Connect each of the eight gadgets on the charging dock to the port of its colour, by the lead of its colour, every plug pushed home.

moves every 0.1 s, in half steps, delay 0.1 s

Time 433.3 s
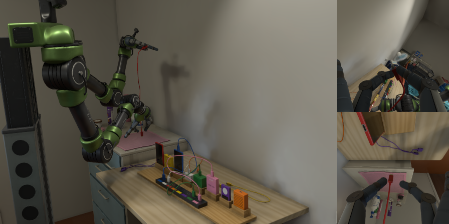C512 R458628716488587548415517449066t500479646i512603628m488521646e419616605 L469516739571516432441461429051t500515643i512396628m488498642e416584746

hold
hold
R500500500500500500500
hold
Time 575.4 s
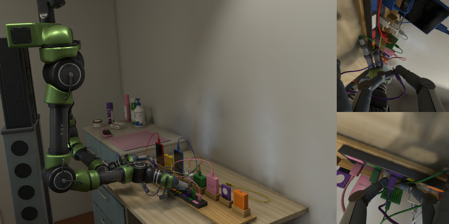C512 R510670617570563533435538566064t500482643i512607625m488518642e391622562 L476649637596516477525415546050t500514645i512397628m488497643e361620696

R498508500t500500497i500499500
R496502501t500502502i500501498
R495494497
R491486493493500495500
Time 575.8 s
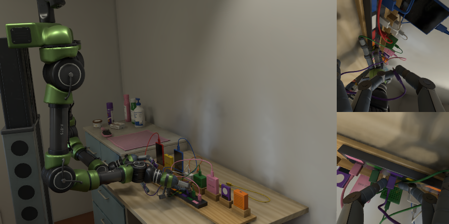C512 R510670617571563532435539565064t500481643i512606626m488519643e391622561 L476649637596516477525415546050t500514645i512397628m488497643e361620696

R486480490492496499500
R481474485492492501500
R480472479493488505500i500501499
R487476472493486507500t500501500i500501499
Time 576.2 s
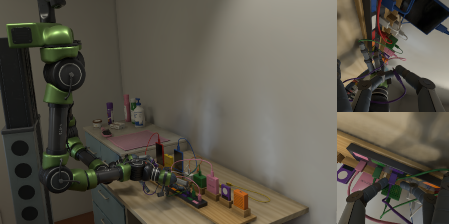C512 R507666615569565532432541561064t500482644i512604628m488522644e387621559 L476649637596516477525415546050t500514645i512397628m488497643e361620696

R496482466493486509500i500500499m500500501
R504486463493486509500i500500499m500499502
R510488462493486509500m500499502
R514488465493488507500i500503497m500499502
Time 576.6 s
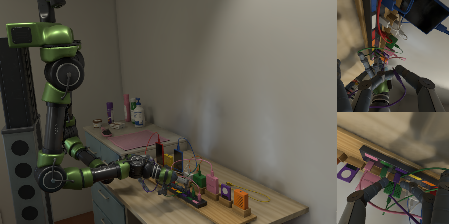C512 R507664610562570535426539555061t500483644i512600631m488522645e384620560 L476649637596516477525415546050t500514645i512397628m488497643e361620696

R517490471493490507500
R518492475495492505500
R515494479497492505500
hold
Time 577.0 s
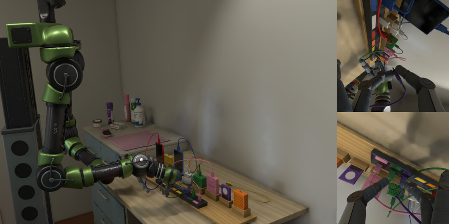C512 R510662604557574536421537548061t500483644i512601631m488521647e383621564 L476649637596516477525415546050t500514645i512397628m488497643e361620696

hold
hold
hold
hold
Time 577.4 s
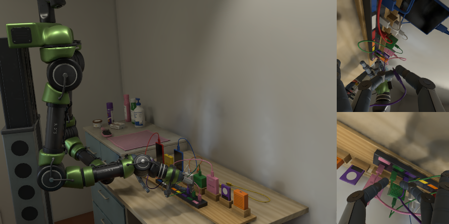C512 R511662604556574537420537547061t500483644i512601631m488521647e384621564 L476649637596516477525415546050t500514645i512397628m488497643e361620696

Ri500503497m500497500
Rt500507501m500488500
Rt500507502m500489500
hold
Rt500502501
hold
